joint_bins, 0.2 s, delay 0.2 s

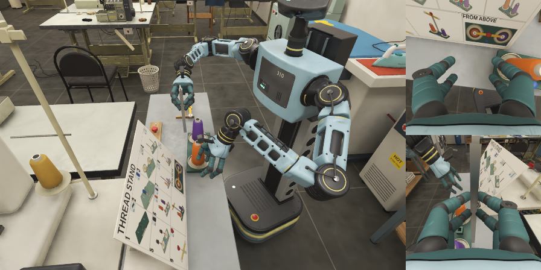R joints 54 74 -57 124 119 -30 50, 472 -97 247, 37 86 -34, 92 -40 0, 5, tips 19 -9 130, 19 12 131, -19 11 131, -19 -10 130. L joints 52 46 -53 124 51 -92 140, 482 140 131, 44 -11 -89, -22 -97 1, 61, tips 19 39 131, 19 -39 131, -19 -39 131, -19 39 131. Torso joints 621. Base. Camera 725 631 754, -32 -68 -66, -91 42 1

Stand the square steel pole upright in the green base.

103 125 136 130 140 138 100 0 128 128 128 128 128 128 128 128 128 128 128 128 128 128 128 128 128 128 128 141 128 128 128 128 128 128 128 128 128 128 128 128 128 128 128 128
